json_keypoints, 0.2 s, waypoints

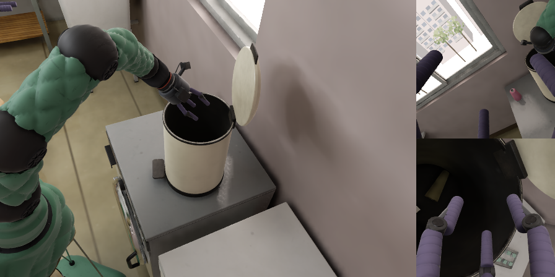R 566 -399 392, 31 -58 -75, 36 -66 66, 58. L 414 46 742, 64 -76 -7, -77 -63 -13, 102. Camera -161 -634 1155, 62 16 -77, 34 -94 8
{"right": {"points": [528.5, -329.4, 482.2, 551.9, -372.8, 366.1, 579.9, -424.6, 417.4]}, "left": {"points": [337.4, 138.0, 750.7, 367.7, 7.9, 734.4, 461.1, 84.9, 749.9]}}

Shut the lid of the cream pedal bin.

{"right": {"points": [528.4, -329.3, 482.3, 551.9, -372.8, 366.2, 580.0, -424.6, 417.5]}, "left": {"points": [337.6, 137.9, 750.6, 367.9, 7.7, 734.3, 461.3, 84.7, 749.9]}}
